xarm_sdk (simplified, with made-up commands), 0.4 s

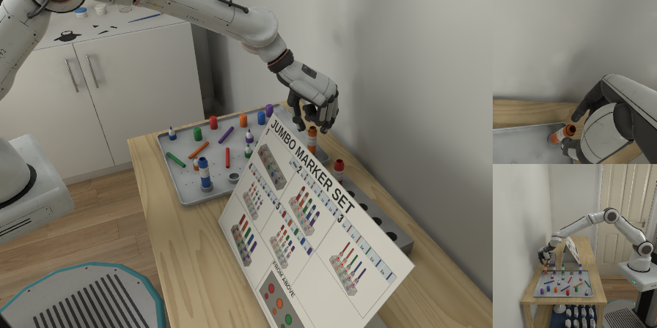R 774 -293 108, -1 0 -100, 61 -79 0, 20, tips 21 38 176, 21 96 178, 9 62 105, -14 57 94, -30 55 85. Base. Camera 130 -900 715, 44 63 -64, 79 -61 -6
arm.set_servo_cartesian([774.3, -292.5, 107.9, -179.9, 0.3, 37.6])
arm.set_gripper_position(123)
arm.move_thumb(21.4, 37.9, 176.2)
arm.move_index(21.3, 96.0, 177.9)
arm.move_middle(9.1, 61.7, 105.4)
arm.move_ring(-13.7, 57.2, 93.5)
arm.move_little(-30.5, 55.3, 84.7)
base.move(0.0, 0.0, 0.0)

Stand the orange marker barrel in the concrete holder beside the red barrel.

arm.set_servo_cartesian([774.2, -292.2, 93.7, -179.9, 0.3, 37.6])
arm.set_gripper_position(115)
arm.move_thumb(21.4, 39.9, 176.2)
arm.move_index(21.0, 94.5, 177.8)
arm.move_middle(9.0, 62.0, 105.8)
arm.move_ring(-13.8, 56.9, 92.6)
arm.move_little(-30.2, 55.3, 84.8)
